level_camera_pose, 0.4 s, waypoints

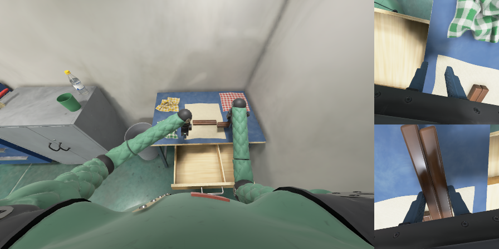R 331 787 569, 0 100 0, 4 0 -100, 43. L -16 771 463, -1 100 0, -1 0 100, 34. Base. Camera 1654, 0 81 58, 100 0 0
R583697392500600500504500400043 L496693366499600500499500600034 B500500500

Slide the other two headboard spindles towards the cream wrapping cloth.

R546695404500600500502500400037
